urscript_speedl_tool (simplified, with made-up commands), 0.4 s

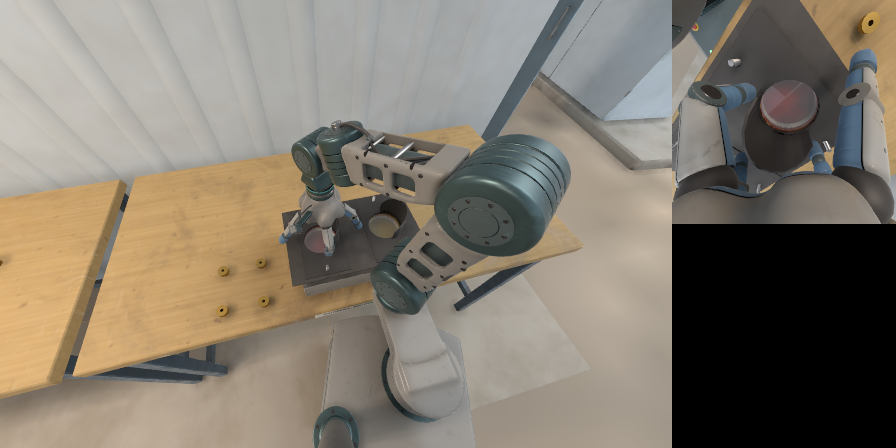R -33 543 350, 0 100 0, -24 0 97, 103, tips 0 -60 157, 108 0 151, 0 62 157, -97 0 156. Base. Head 7 55. Camera 685, 0 82 57, 100 0 0

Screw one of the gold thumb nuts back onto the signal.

speedl(in_tool([0.000, 0.000, 0.000, 0.00, 0.00, 0.00]), a=5)
rq_move(56)
set_thumb([0.000, -0.023, 0.001])
set_index([0.026, 0.000, -0.019])
set_middle([0.000, 0.018, 0.000])
set_ring([-0.061, 0.000, -0.038])
set_base([0.000, 0.000, 0.000])
set_head([0.00, 0.00])
